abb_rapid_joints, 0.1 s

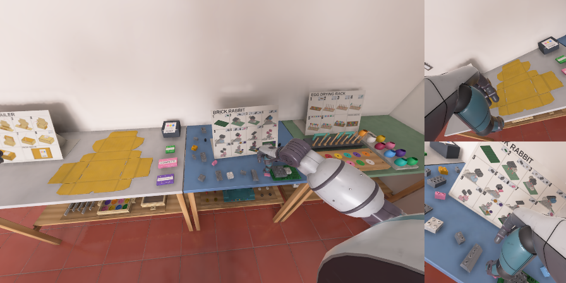R joints 3 52 4 124 31 -69 35, 534 -434 85, 0 0 -100, 99 -16 0, 27, tips 21 25 153, 22 91 155, 9 55 92. L joints 119 90 -92 121 75 -66 34, 589 478 394, 1 0 -100, -100 0 -1, 36, tips 21 -30 154, 30 -86 154, 5 -87 154. Torso joints 514. Base. Camera 169 -27 711, 69 -23 -69, -32 -95 0
T_ROB_R: MoveAbsJ [3.4,52.2,4.2,124.2,31.4,-69.2,35.5], vmax, fine, tool0;
T_ROB_R: g_MoveTo 26.9;
T_ROB_R: Set_thumb [21.0,25.5,153.5];
T_ROB_R: Set_index [22.1,91.0,154.8];
T_ROB_R: Set_middle [8.8,54.7,92.5];
T_ROB_L: MoveAbsJ [119.1,90.3,-91.6,120.5,74.9,-66.0,33.6], vmax, fine, tool0;
T_ROB_L: g_MoveTo 35.7;
T_ROB_L: Set_thumb [20.7,-30.2,153.6];
T_ROB_L: Set_index [29.9,-86.0,154.3];
T_ROB_L: Set_middle [5.4,-86.6,154.2];
Set_torso [514.3];
Set_base [0.0,0.0,0.0];

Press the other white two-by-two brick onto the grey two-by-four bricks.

T_ROB_R: MoveAbsJ [10.3,49.1,-3.4,125.7,27.4,-73.6,37.2], vmax, fine, tool0;
T_ROB_R: g_MoveTo 26.7;
T_ROB_R: Set_thumb [21.1,25.4,153.5];
T_ROB_R: Set_index [21.2,90.7,154.7];
T_ROB_R: Set_middle [8.7,54.0,91.7];
T_ROB_L: MoveAbsJ [119.0,90.4,-91.7,120.5,74.9,-65.9,33.6], vmax, fine, tool0;
T_ROB_L: Set_thumb [20.8,-30.2,153.7];
T_ROB_L: Set_index [29.9,-86.8,154.3];
Set_base [0.1,-0.1,0.0];
